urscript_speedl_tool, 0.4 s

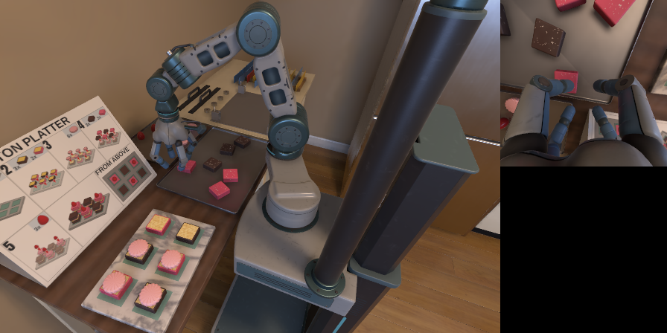R -215 574 679, 0 100 0, -82 0 -58, 54, tips 0 -36 158, 36 0 157, 0 36 157, -36 0 157. Base. Camera 645, 3 66 75, 100 -5 0

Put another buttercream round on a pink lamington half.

speedl(in_tool([-0.212, -0.101, 0.020, 0.00, -0.01, 0.28]), a=5)
rq_move(169)
set_thumb([0.000, 0.000, 0.000])
set_index([0.000, 0.000, 0.000])
set_middle([0.000, 0.000, 0.000])
set_ring([0.000, 0.000, 0.000])
set_base([0.000, 0.000, 0.000])
